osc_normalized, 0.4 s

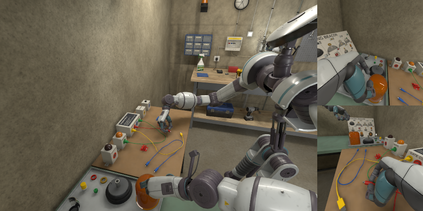R 589 -175 32, -37 32 -87, 67 74 -1, 0, tips 25 43 133, 27 70 136, 9 54 81. L 602 397 221, 22 -60 -77, -94 -34 0, 11, tips 24 -36 133, 26 -81 135, 8 -54 93. Base. Camera 543 801 803, 10 -87 -49, -99 -11 -1

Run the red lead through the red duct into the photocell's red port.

[-0.070, -0.088, 0.472, -0.005, -0.001, -0.087, 0.99, 0.002, 0.007, -0.004, -0.001, -0.004, -0.007, 0.000, 0.010, -0.004, 0.000, 0.000, 0.000, 0.000, 0.000, 0.000, 0.81, 0.000, 0.000, 0.000, 0.000, 0.000, 0.000, 0.000, 0.000, 0.000, 0.000, 0.000, 0.000]
